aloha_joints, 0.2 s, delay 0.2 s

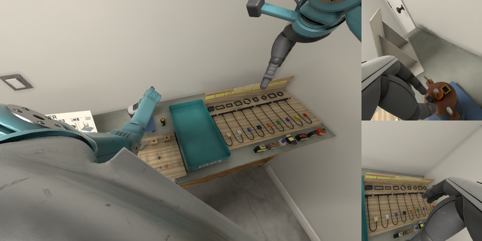R joints 90 5 -63 95 51 -112 73, 458 22 577, 0 0 -100, 100 0 0, 96, tips 15 -12 123, 21 106 124, 4 106 125. L joints 21 12 19 64 -35 -92 116, 377 536 144, 16 16 -97, 69 -72 -1, 10, tips 15 -29 124, 15 -65 125, 6 -43 74. Torso joints 592. Base. Camera 76 41 782, 51 33 -79, 55 -84 0
[0.366, 0.215, 0.323, 1.124, -0.604, -1.598, 2.031, 0.10, 0.015, -0.029, 0.124, 0.015, -0.065, 0.125, 0.006, -0.043, 0.074, 1.567, 0.083, -1.092, 1.649, 0.896, -1.947, 1.270, 1.00, 0.015, -0.012, 0.123, 0.021, 0.106, 0.124, 0.004, 0.106, 0.125, 0.592, 0.000, 0.000, 0.000]

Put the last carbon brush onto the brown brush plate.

[0.356, 0.217, 0.329, 1.236, -0.606, -1.680, 1.967, 0.10, 0.015, -0.030, 0.124, 0.015, -0.064, 0.125, 0.006, -0.044, 0.074, 1.567, 0.083, -1.092, 1.649, 0.896, -1.946, 1.269, 1.00, 0.015, -0.012, 0.123, 0.021, 0.106, 0.124, 0.004, 0.106, 0.125, 0.592, 0.000, 0.000, 0.000]
